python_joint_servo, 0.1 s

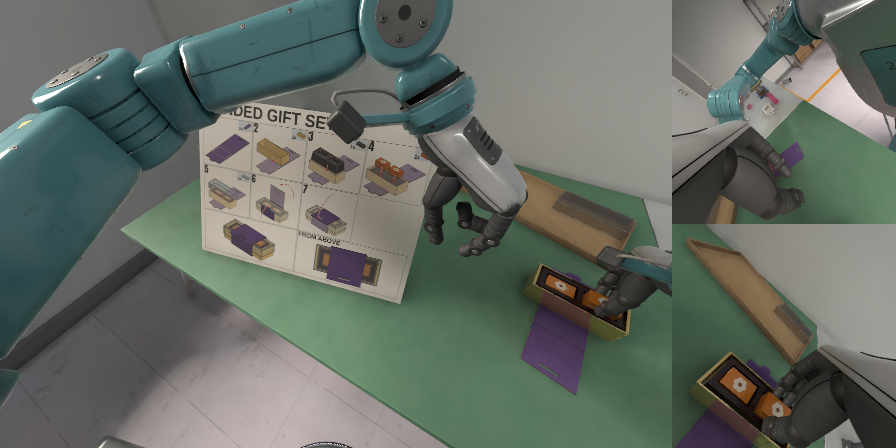R joints 75 74 -59 136 49 -98 85, 471 -344 51, -3 -3 -100, 86 -52 -1, 22, tips 15 26 124, 22 62 125, 4 63 125. L joints 111 14 -76 94 116 -71 -29, 421 -75 179, -2 -3 -100, 36 93 -3, 8, tips 15 -30 125, 15 -63 126, 6 -44 74. Torso joints 164. Base. Camera 211 17 414, 65 15 -74, 22 -98 0
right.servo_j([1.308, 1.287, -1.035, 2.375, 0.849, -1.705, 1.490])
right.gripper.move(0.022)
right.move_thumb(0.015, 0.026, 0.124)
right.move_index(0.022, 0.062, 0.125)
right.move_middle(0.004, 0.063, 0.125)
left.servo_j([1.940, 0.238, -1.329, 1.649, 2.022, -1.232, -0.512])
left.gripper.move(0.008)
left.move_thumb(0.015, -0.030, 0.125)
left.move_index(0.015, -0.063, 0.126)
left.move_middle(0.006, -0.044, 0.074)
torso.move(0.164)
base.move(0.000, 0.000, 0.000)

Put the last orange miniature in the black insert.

right.servo_j([1.306, 1.288, -1.037, 2.375, 0.846, -1.702, 1.491])
right.gripper.move(0.020)
right.move_thumb(0.016, 0.026, 0.124)
right.move_index(0.021, 0.060, 0.125)
left.gripper.move(0.009)
left.move_thumb(0.015, -0.029, 0.125)
